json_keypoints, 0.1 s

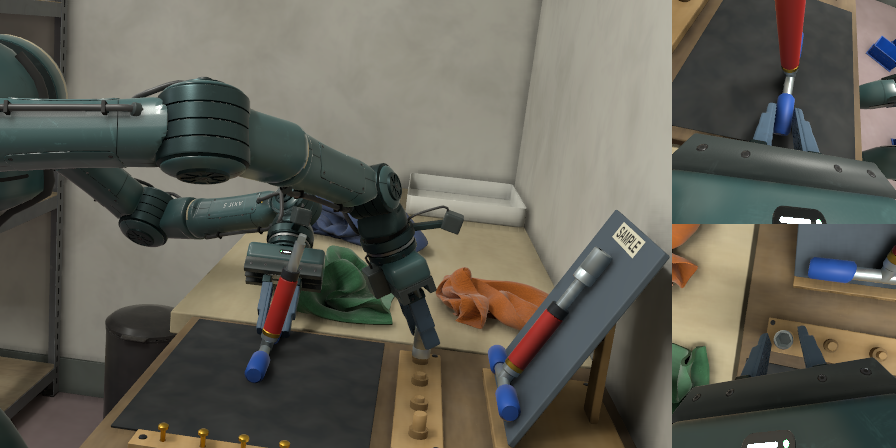R 651 -44 48, 45 7 -89, 15 -99 0, 38. L 460 29 18, -15 -73 -67, -98 19 0, 23. Base. Camera 379 -1041 420, 14 96 -23, 99 -12 10
{"right": {"points": [597.4, -52.6, 155.1, 646.7, -15.3, 48.2, 655.4, -73.1, 48.1]}, "left": {"points": [477.2, 116.4, 98.8, 438.5, 33.5, 18.3, 480.9, 25.1, 18.2]}, "base": [0.0, 0.0, 0.000]}

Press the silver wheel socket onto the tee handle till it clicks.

{"right": {"points": [598.6, -51.6, 147.1, 647.9, -14.6, 40.1, 656.7, -72.4, 40.2]}, "left": {"points": [477.1, 116.3, 99.0, 449.7, 31.2, 18.3, 469.8, 27.3, 18.2]}, "base": [-0.1, 0.1, 0.000]}
